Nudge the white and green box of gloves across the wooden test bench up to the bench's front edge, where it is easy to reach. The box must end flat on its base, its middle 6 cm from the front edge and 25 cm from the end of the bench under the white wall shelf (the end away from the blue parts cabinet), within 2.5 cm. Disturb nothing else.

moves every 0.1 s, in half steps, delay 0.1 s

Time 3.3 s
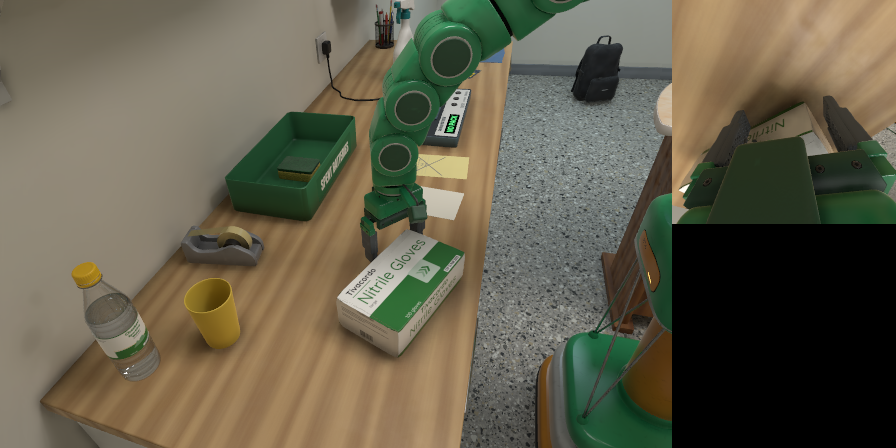C538 R517642411500600500586500551094e565527409

R507500455500498500500
R510500453500496500500
R511500450
R511500450500498500500
R512500452500496500500
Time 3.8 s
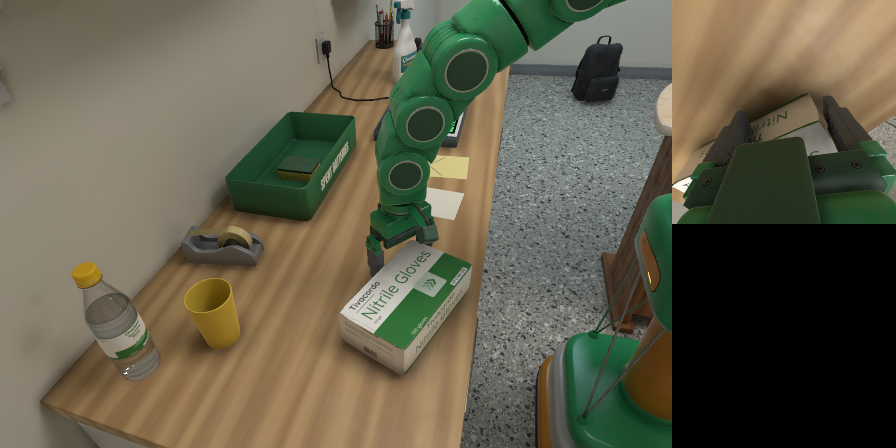C538 R519642398500600500585500553094e567527399

R512500452
R510500453498496501500
R509498454
R509498459500496500500
R510498463
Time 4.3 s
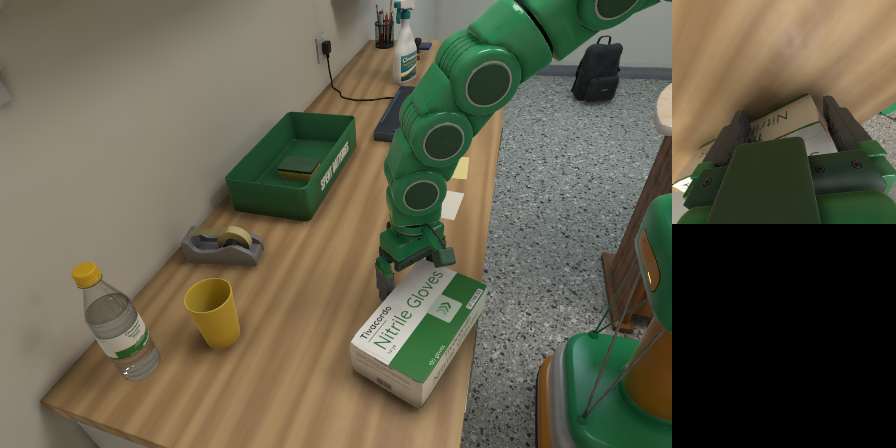C538 R521642386500600500583500556094e570527390

R508500467
R505500476499498498500
hold
hold
R500498503
